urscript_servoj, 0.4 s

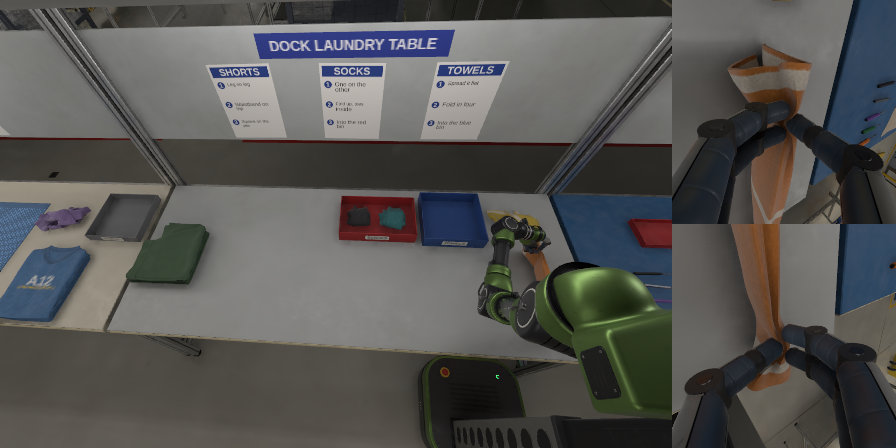R joints -46 -23 127 3 -101 136, 243 -127 112, 0 -58 -82, 0 -82 58, 0, tips 0 -10 144, 12 7 146, -12 7 147. L joints -19 19 69 75 -71 93, 554 -124 112, 0 -57 -82, 0 -82 57, 0, tips 0 11 145, 12 -4 146, -12 -5 145. Torso joints 706. Base. Camera -117 603 1248, 55 9 -83, 8 -100 -5
servoj([-0.7994, -0.3973, 2.2149, 0.0560, -1.7579, 2.3755]) # right
rq_move(255) # right
set_thumb([0.000, -0.010, 0.144]) # right
set_index([0.012, 0.007, 0.146]) # right
set_middle([-0.012, 0.007, 0.147]) # right
servoj([-0.3239, 0.3296, 1.2034, 1.3087, -1.2449, 1.6201]) # left
rq_move(255) # left
set_thumb([0.000, 0.011, 0.145]) # left
set_index([0.012, -0.004, 0.146]) # left
set_middle([-0.012, -0.005, 0.145]) # left
set_torso([0.706])
set_base([0.000, 0.000, 0.0000])

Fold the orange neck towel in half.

servoj([-0.9474, -0.2849, 2.0169, 0.0027, -1.7263, 2.5116]) # right
set_thumb([0.000, 0.015, 0.131]) # right
set_index([0.012, -0.012, 0.137]) # right
set_middle([-0.012, -0.013, 0.136]) # right
servoj([-0.2204, 0.3182, 1.0704, 1.4355, -1.3174, 1.4286]) # left
set_thumb([0.000, -0.014, 0.131]) # left
set_index([0.012, 0.015, 0.136]) # left
set_middle([-0.012, 0.011, 0.136]) # left
set_base([0.000, 0.000, -0.0002])
